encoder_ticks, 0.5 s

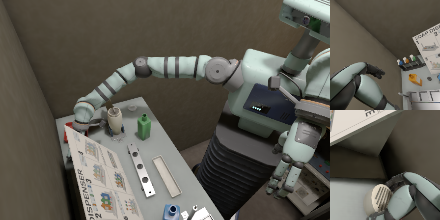R joints 32 82 -57 54 -54 39 118, 448 -648 22, 1 -1 -100, 100 6 0, 54, tips 12 4 104, 18 72 105, 3 71 105. L joints 135 38 -90 88 126 -94 106, 466 -36 439, 0 0 -100, -100 0 0, 81, tips 13 10 103, 18 -89 104, 3 -89 105. Torso joints 306. Base. Camera 749 -174 767, -68 -25 -69, -43 90 9
2407,2983,1405,2661,1439,2486,3390,54,12,4,104,18,72,105,3,71,105,3585,2486,1019,3047,3486,974,3252,81,13,10,103,18,-89,104,3,-89,105,306,0,0,2048

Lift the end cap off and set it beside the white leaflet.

2411,2995,1402,2671,1436,2489,3398,72,12,-4,104,18,82,105,3,81,105,3585,2486,1019,3048,3486,974,3253,81,13,10,103,18,-89,104,3,-89,105,306,0,0,2048
